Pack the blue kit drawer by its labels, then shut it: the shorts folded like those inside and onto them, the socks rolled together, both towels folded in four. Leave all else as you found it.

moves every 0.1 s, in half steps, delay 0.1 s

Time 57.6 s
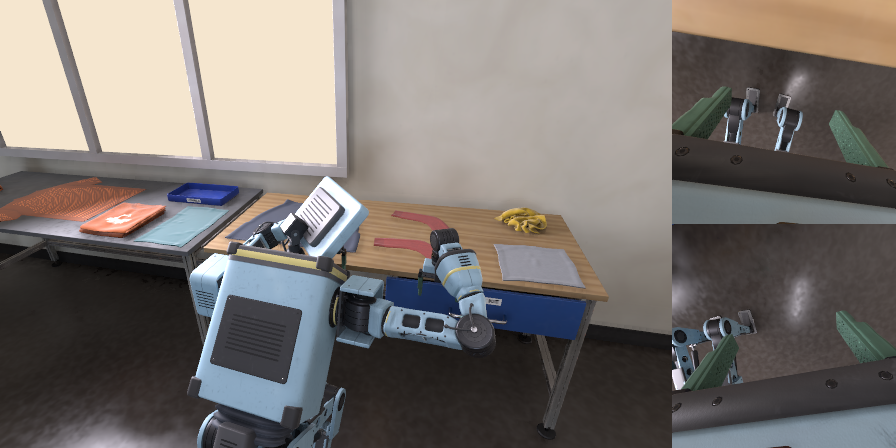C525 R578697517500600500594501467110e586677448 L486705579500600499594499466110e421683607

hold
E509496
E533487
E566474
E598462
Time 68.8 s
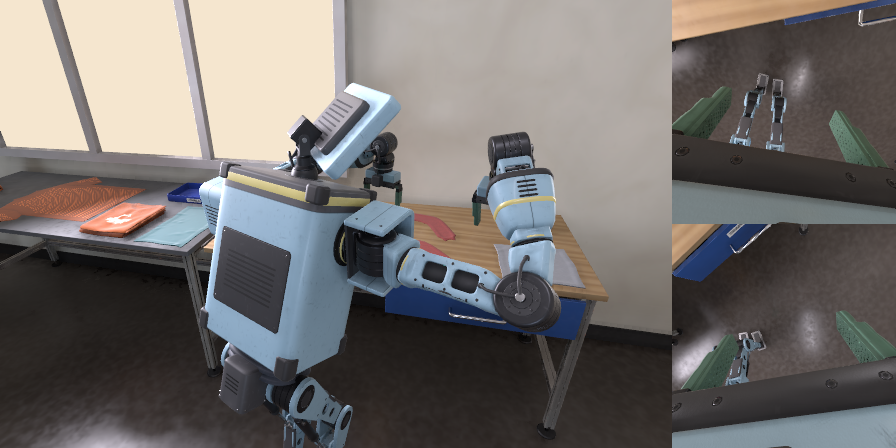C525 R597605451520595524576501435110e578605381 L542630551500600499575500434110e479600589

B507472434
B506475442
B505480452
B504484462
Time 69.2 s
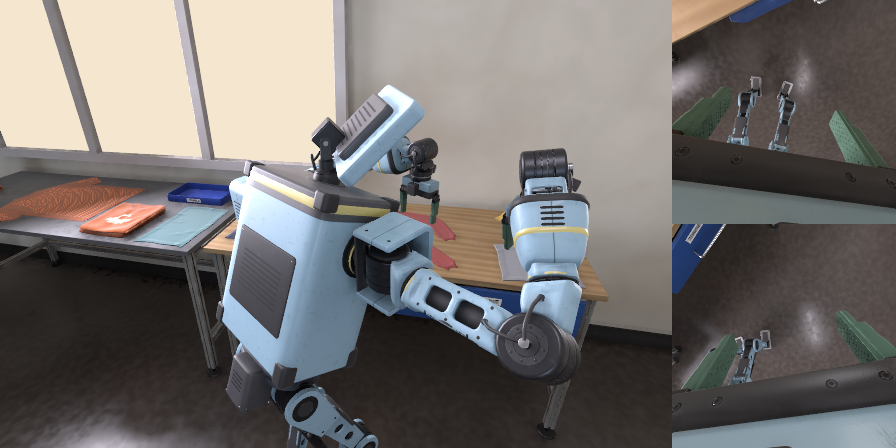C525 R601605424523595520564501424110e571605361 L563630532499600499563500422110e503600581

B503489474
B502495488
hold
hold
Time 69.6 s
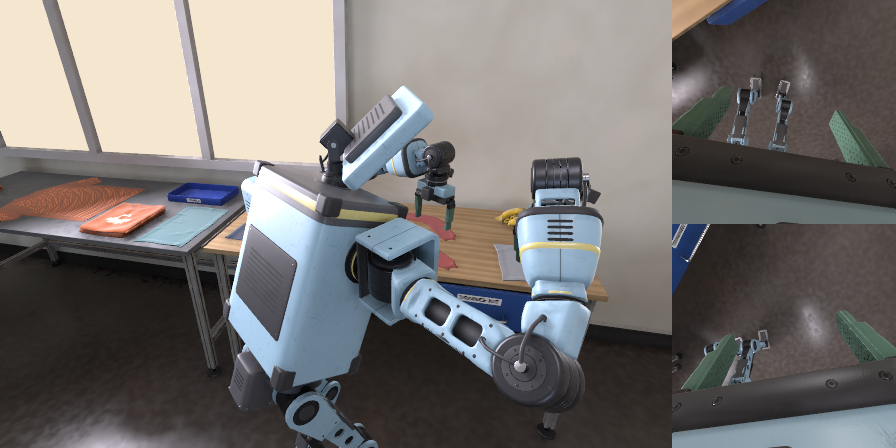C525 R601605413525595519559501419110e566605350 L570630524499600499558500418110e517600575

hold
hold
hold
hold
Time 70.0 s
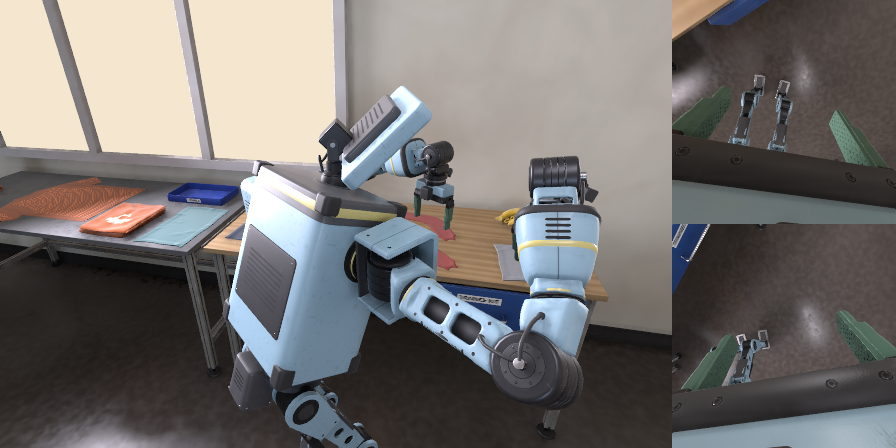C525 R601604414525595519559501420110e566605351 L570630524500600499558499418110e517600575

hold
hold
R502508500e502506502 L500508500
R502522502498500502500e504520502 L502526500498500502500e506528506
R502538502e502534504 L502542502e512548508
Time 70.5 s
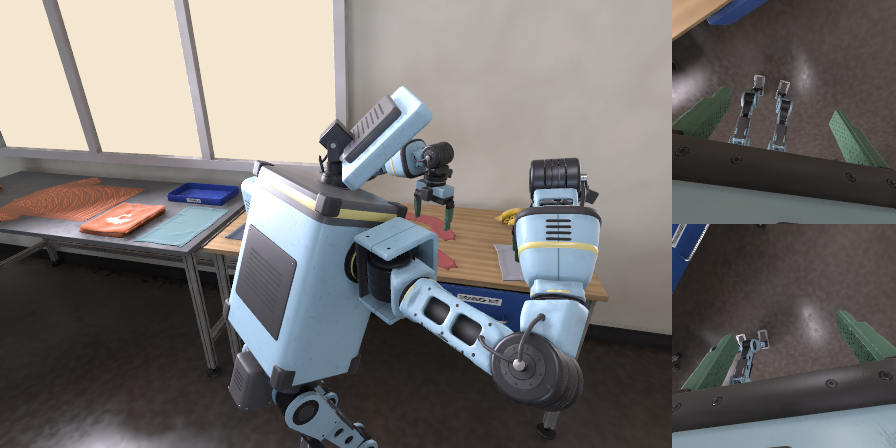C525 R601607414524595518559500420110e566606351 L570633524499600498558499418110e517603576

R502548502e496542500 L500550502e514556510
R500552500e488544496 L500550500e512556508
R498542498e494540498 L500540498e510548506
R498530498e500534502 L500530498e510538504
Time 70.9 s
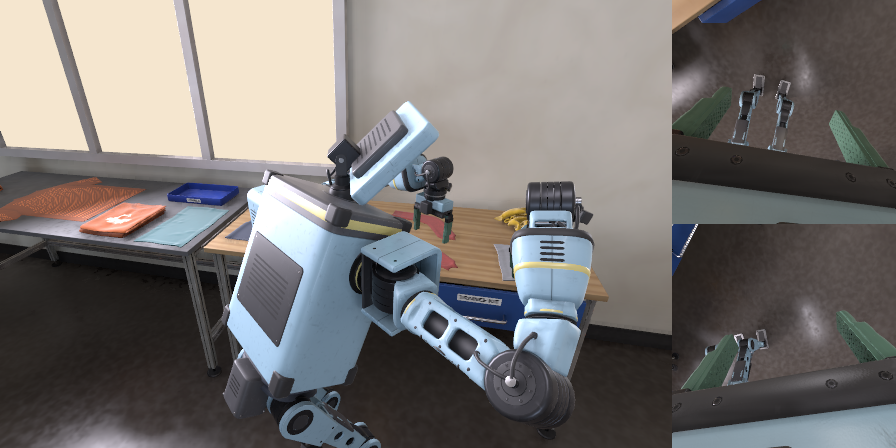C525 R601618414524595518559500419110e565616351 L570644524499600498558499418110e520615578

R500532500e500536502 L500532500e508540504
R500534500e500536502 L500532500e508540504
R498536500e496540500 L500534500e508540504
R498540498e498544500 L498538500e508542504
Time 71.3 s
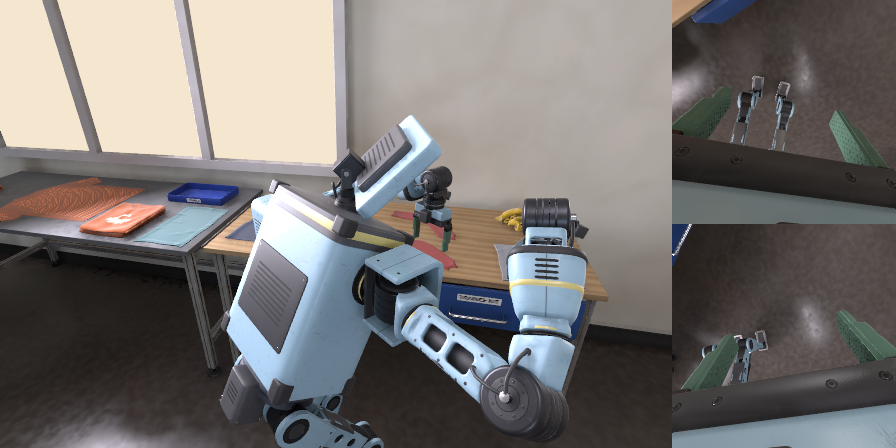C525 R601624414524595518559500419110e565622351 L570650524499600498558499418110e521622579

R498532498502500498500e506546504 L498530498502500498500e508538502
R498516500e510534506 L500514500e506524500
R500504500
L500500500
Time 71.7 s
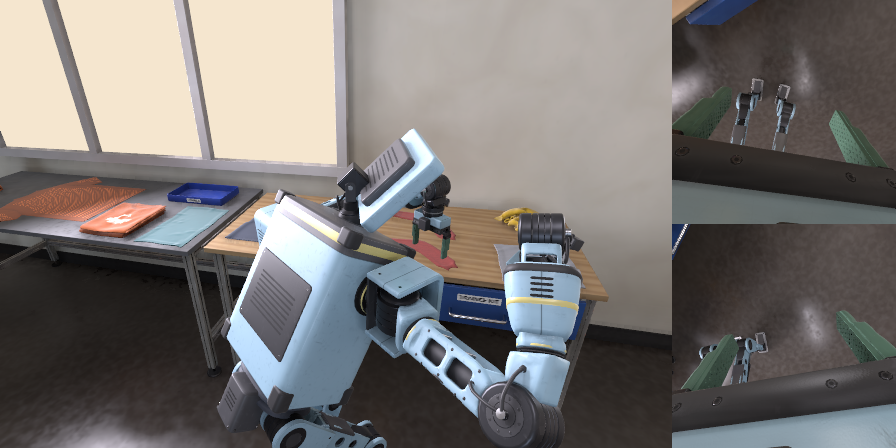C525 R601630414525595519559501419110e566631352 L570655524500600499558500418110e523630579

hold
hold
hold
hold
hold
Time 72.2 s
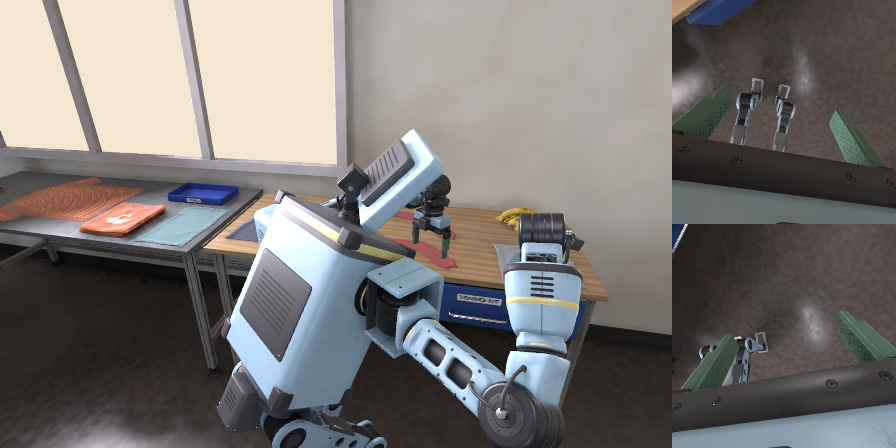C525 R601630414525595519559501419110e566631352 L570655524500600499558500418110e523630579

R502502500502502500500
R504506502
R506508504504504500500
R508508504504504502500
R510508504506506502500e502508500
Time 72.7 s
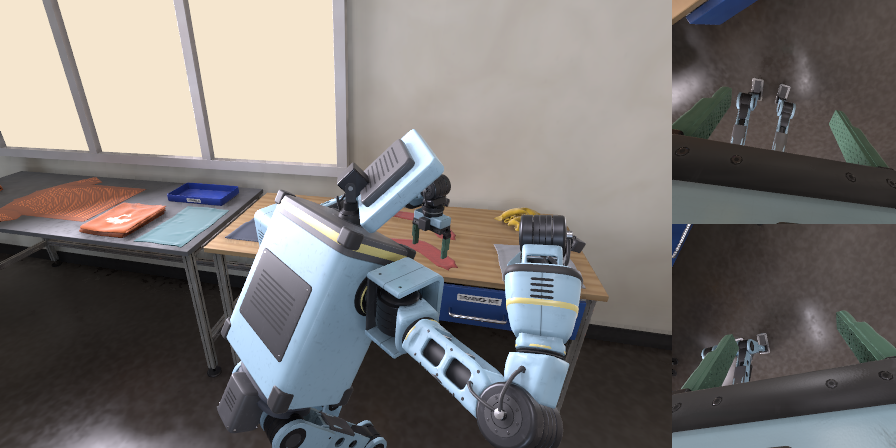C525 R602631415525595520558502418110e564631351 L570655524500600499558500418110e523630579

R512512504506508502500
R514514506508508502500
R516516506508508502500e490508494
R518518505510510502500e494510498
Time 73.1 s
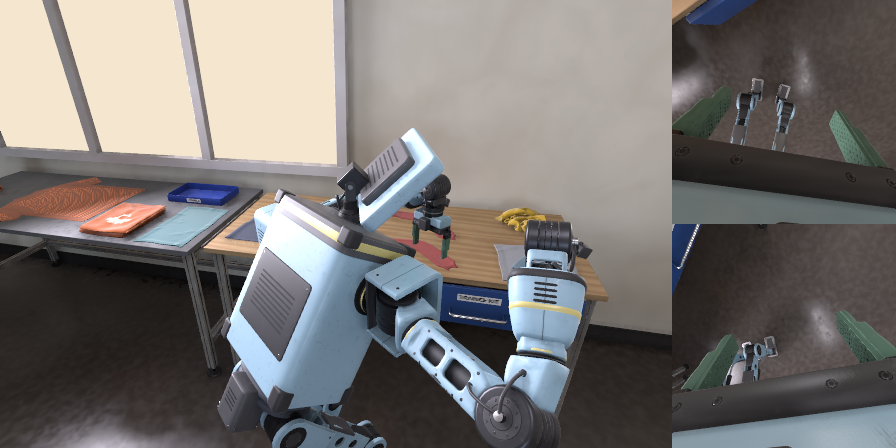C525 R605634416524594524553508415110e563632350 L570655524500600499558500418110e523630579

R520520505510510502500e496514498
R520522505512512502500e490512496
R522524507514512504500e488514494
R524528507514512504500e492518496
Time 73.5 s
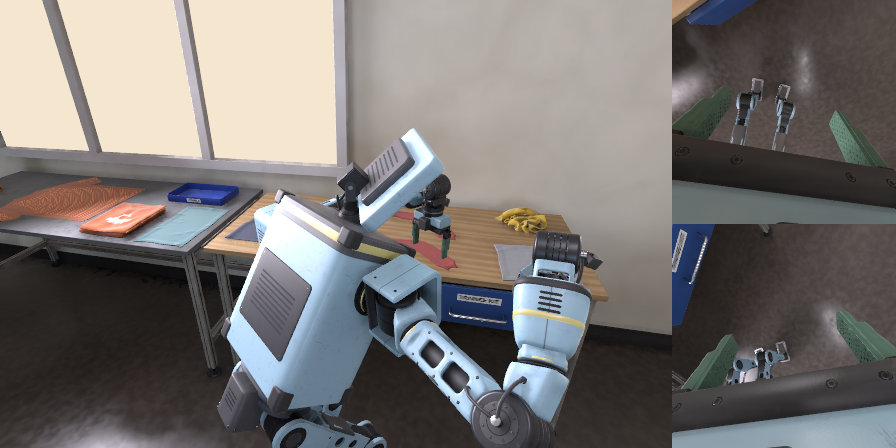C525 R609638417525592530545516412110e561636350 L570655524500600499558499418110e523630579

R526530507514514504500e492520496
R526532507514516504500e488518494
R526534507516516504500e486520494 Le500504500
R526538507518514503500e484524494 Le500504500
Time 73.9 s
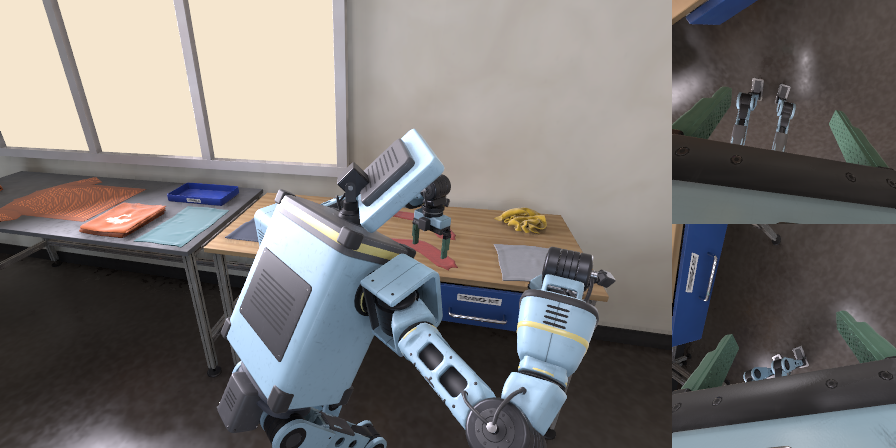C525 R615645419526589537534527410110e559640349 L570655524500600499558500418110e523630579

R526542509518516503500e484528496
R526544511518516503500e486528498
R526546511518516503500e486528498
R526550513520516505500e488532500
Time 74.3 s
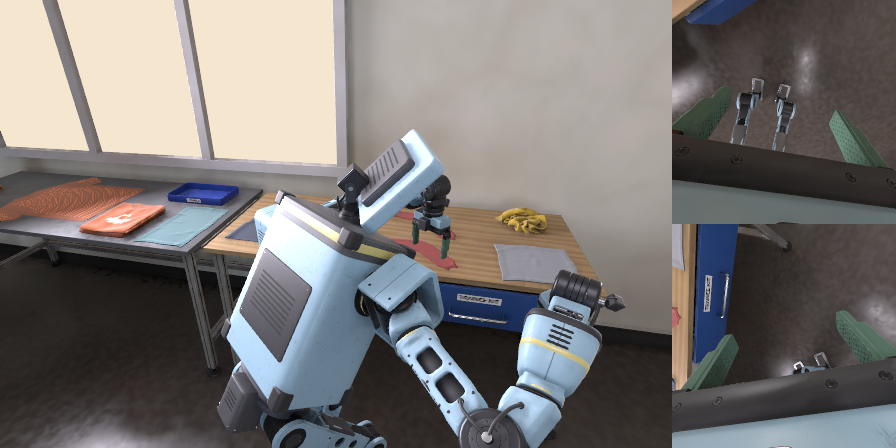C525 R620653421527585545524539411110e557644348 L570655524499600499558500418110e523630579

R524552515520516505500e490538502
R525552517520516505500e492538504
R521556521522514505500e488538504
R519556525522514505500e490540506
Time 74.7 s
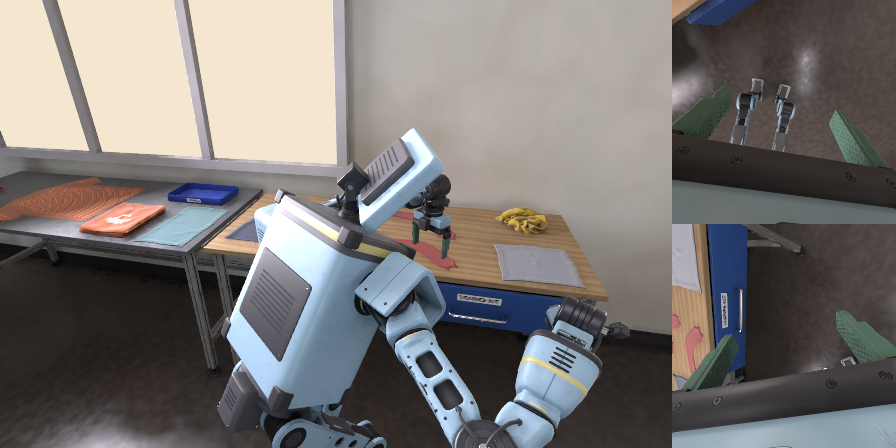C525 R626666425530578555510555417110e554654349 L570655524500600499558500418110e523630579

R517556528522514505500e490542508
R515558530522514507500e492542510
R515560532522516507500e492544512
R515560534520514507500e494546514
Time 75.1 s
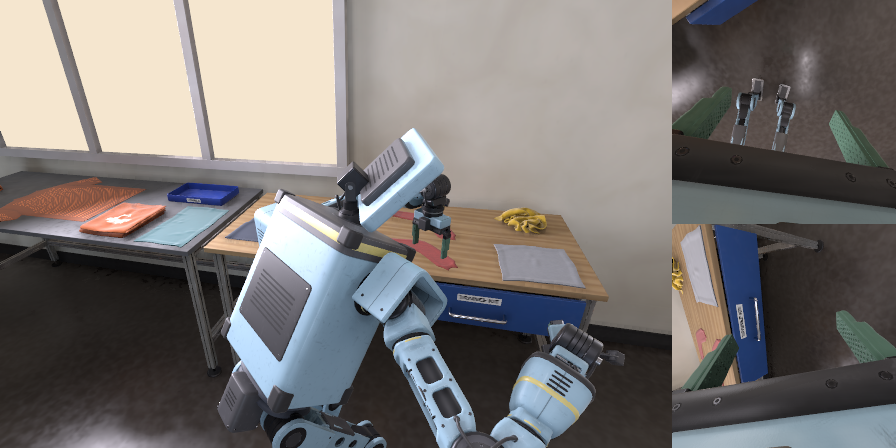C525 R630679431533569565498569427110e552664351 L570655524500600499558500418110e523630579

R515560536520514507500e499546518
R517562538518514507500e501546520
R517564538516514508500e503548524
R515564542514514506500e505548526
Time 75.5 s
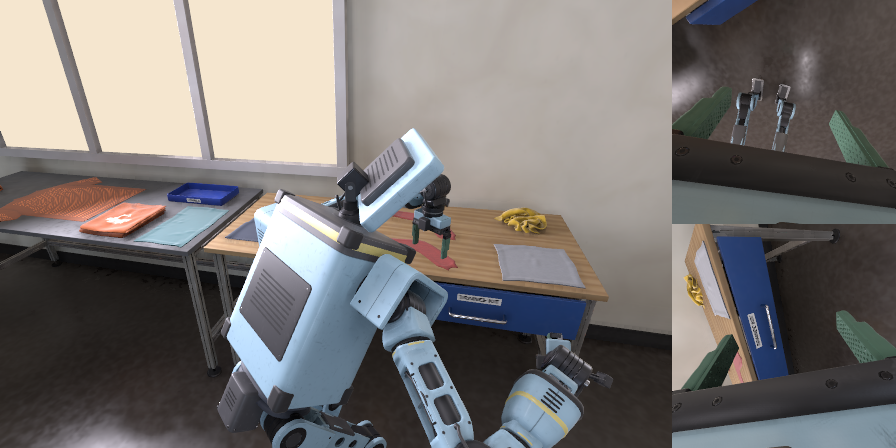C525 R634693439536561570486578439110e553674356 L570655524500600499558500418110e523630579

R513564544512512506500e507546528
R511560548510510506500e511544532
R508560554510508506500e513542534
R504558560510506506500e515540536
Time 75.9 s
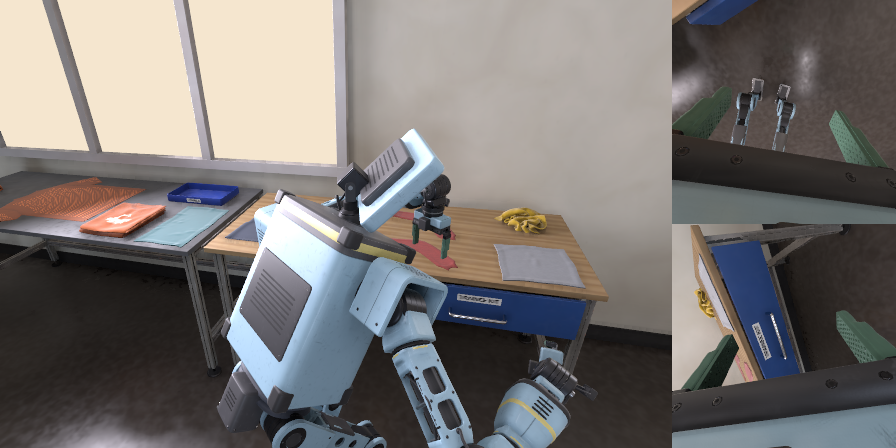C525 R636707450539556573478583448110e555684362 L570655524500600499558500418110e523630579

R502554564508504506500e517538538
R498548568508502504500e517534538
R492544570508500502500e517532538
R488540572506498502500e519528537
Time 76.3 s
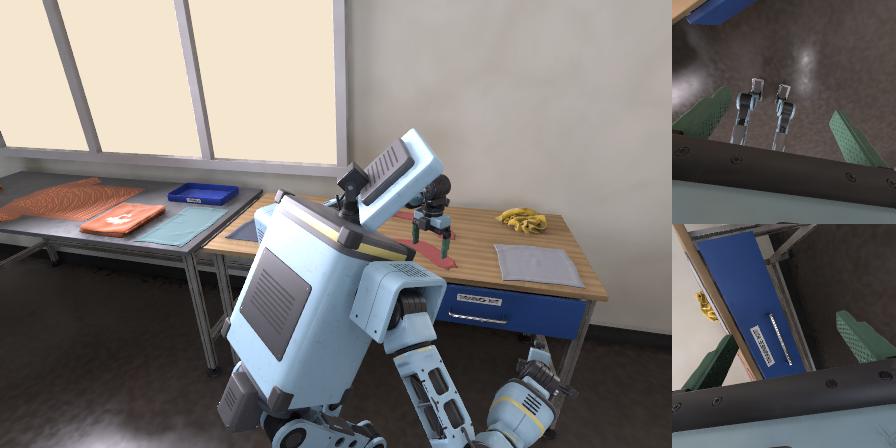C525 R636718465539553576474585454110e559692371 L570655524500600499558500418110e523630579

R484536574506498500500e519526537
R482530575506496500500e519522537
R478526575506494500500e521520537
R478522573504494498500e521516535
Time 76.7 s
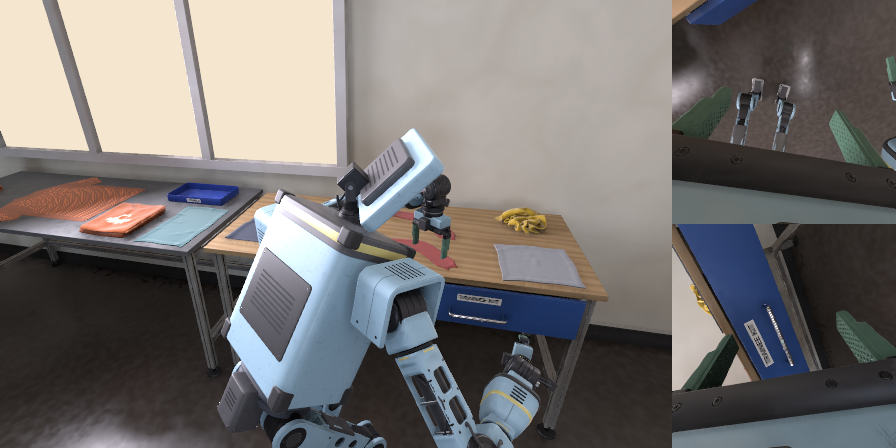C525 R633726481537549579474587458110e564697380 L570655524500600499558500418110e523630579

R476518571504494498500e519516535
R476514567506492498500e519512533
R474512563506492498500e519510531
R472510559504492496500e517508530
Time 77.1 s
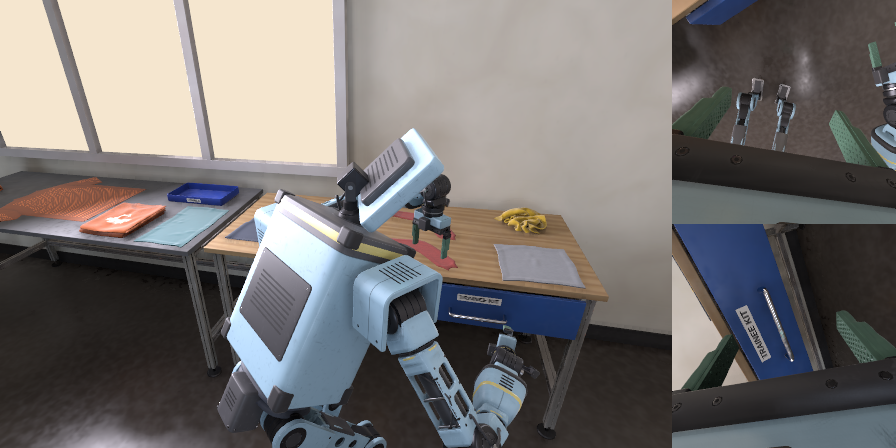C525 R627730497533545583478589460110e568700387 L570655524500600499558500418110e523630579

R472508555502490496500e517506528
R473506551502492496500e517504528
R475506547504492496500e515504524
R477504541504492498500e515504522
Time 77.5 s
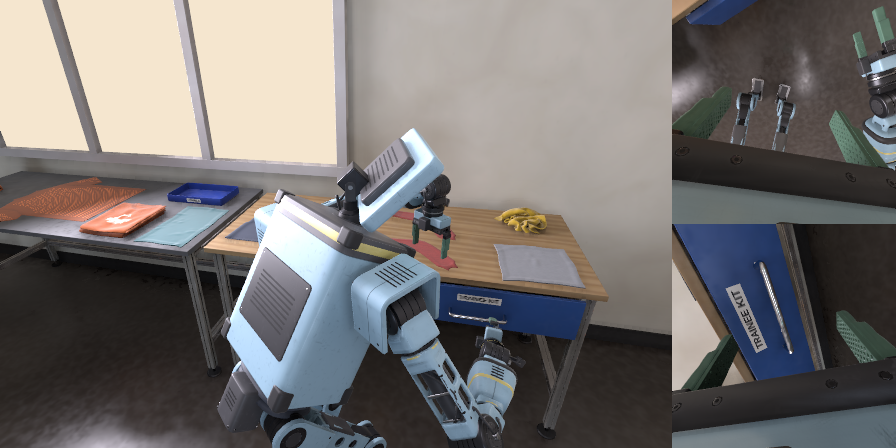C525 R622732507530543585483590461110e571701392 L570655524500600499558500418110e523630579

R479502535502492498500e513502520
R481502531502494496500e511500518
R483502527502494496500e510500516
R485502522e508500512
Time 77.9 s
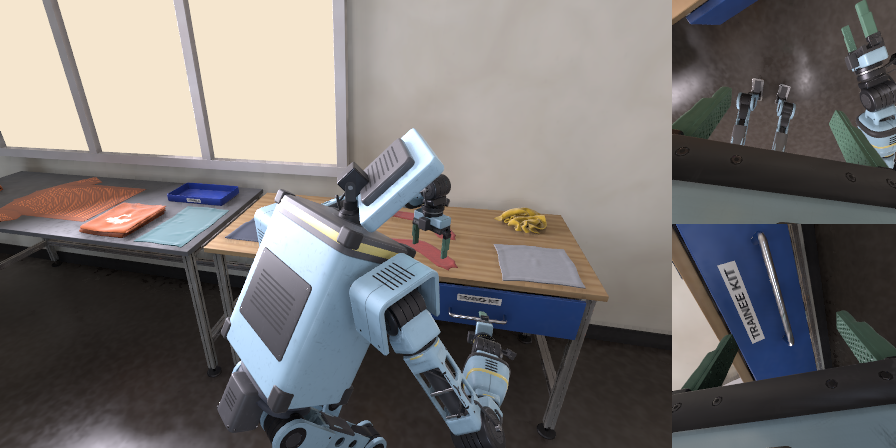C525 R616733516526540588488592462110e574702397 L570655524500600499558500418110e523630579

R488500516502496500500e506500510
R492500512e504500506
R496500506500498498500e504500504
R498500502e502500502
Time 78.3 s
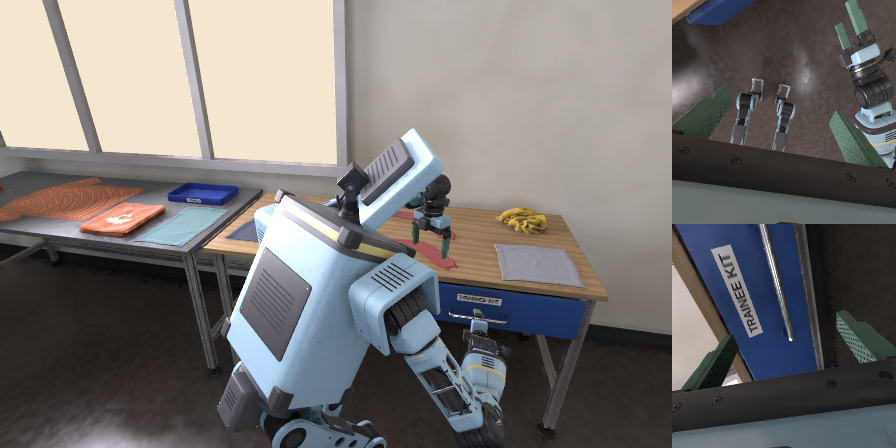C525 R614733519524539589489592463110e574702399 L570655524500600499558500418110e523630579

hold
hold
R502506512500500500489
R507510524500500500469
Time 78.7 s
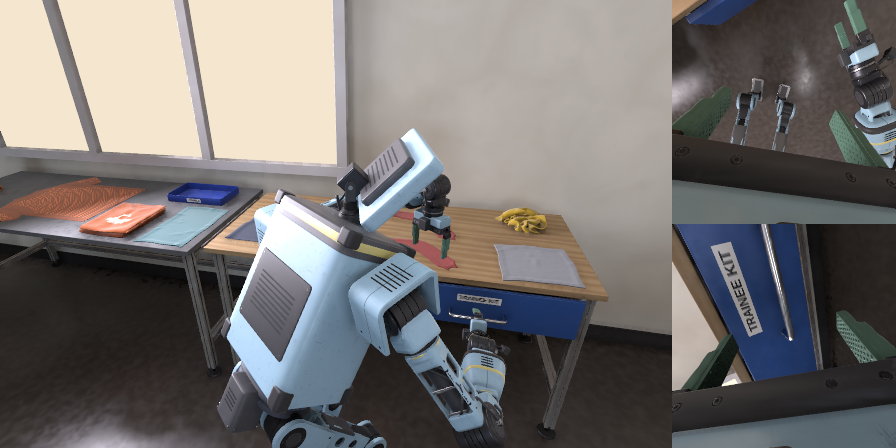C525 R614733521523539589491592462109e575702400 L570655524500600499558500418110e523630579

R511514536
R513516544500500500461
R513520550
R516522554500500502479
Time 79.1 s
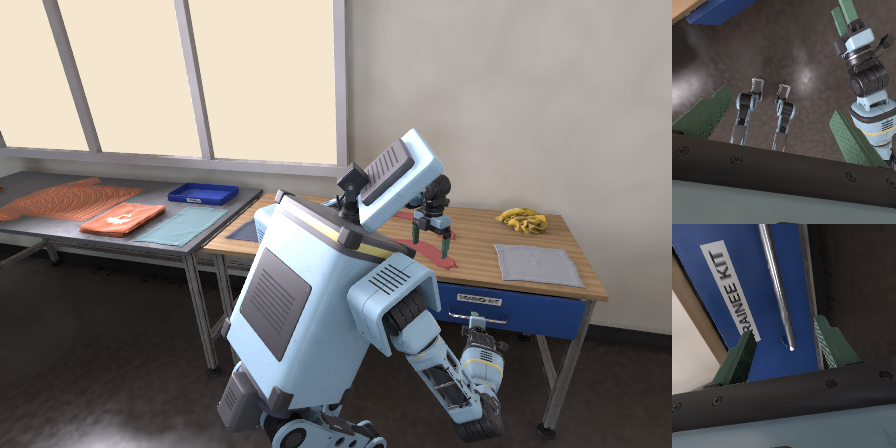C525 R617737530523539589490592462056e577704410 L570655524500600499558500418110e523630579

R516524554
R516522554
R515520552
R513518548
